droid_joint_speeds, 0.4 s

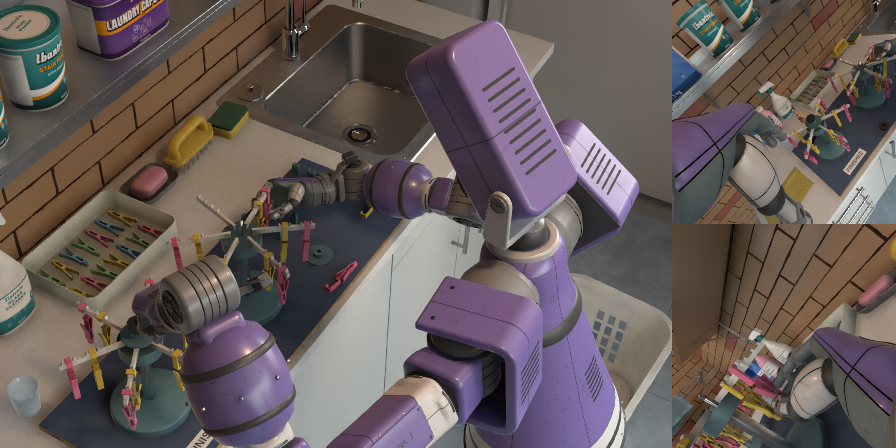R joints 45 29 -27 46 141 -65 -17, 551 -165 130, -11 99 6, 99 11 5, 7, tips 15 36 124, 24 59 125, 6 57 125, -10 43 55. L joints 91 82 -29 101 102 -105 1, 329 399 449, 0 0 -100, -92 39 0, 90, tips 15 6 124, 23 -99 125, 6 -99 125, -10 -40 66. Torso joints 533. Base. Camera -263 1072 1477, 35 -65 -68, -88 -48 1

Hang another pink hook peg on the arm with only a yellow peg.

[0.01, -0.01, 0.00, -0.04, 0.00, -0.02, -0.02, 0.88, -0.001, -0.027, 0.008, 0.002, 0.018, 0.004, 0.001, 0.022, 0.007, 0.000, 0.000, 0.000, 0.00, 0.00, 0.00, 0.00, 0.00, 0.00, 0.00, 0.06, 0.000, 0.000, 0.000, 0.000, 0.000, 0.000, 0.000, 0.000, 0.000, 0.000, 0.000, 0.000, 0.000, 0.000, 0.000, 0.000]
